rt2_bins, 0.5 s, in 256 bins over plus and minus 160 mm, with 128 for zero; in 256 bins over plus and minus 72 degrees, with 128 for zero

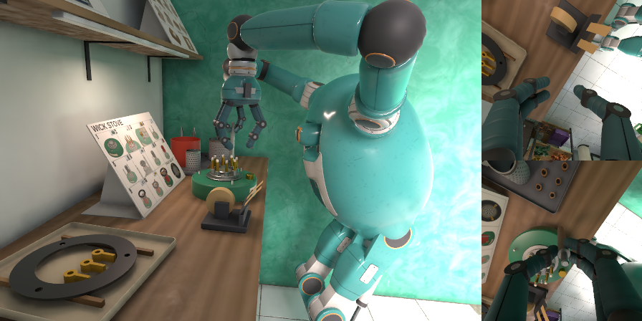R 394 -226 215, -3 -3 -100, -93 -36 4, 7, tips 0 -12 145, 12 11 146, -12 12 147. L 402 287 257, 1 0 -100, -96 -27 -1, 35, tips 0 27 145, 12 -25 146, -12 -25 147. Base. Camera 452 980 386, -8 -97 -24, -100 7 4

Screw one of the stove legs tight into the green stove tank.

0 102 178 123 128 129 154 255 128 128 128 128 128 128 128 128 128 128 128 128 128 128 128 184 128 128 128 128 128 128 128 128 128 128 128 128
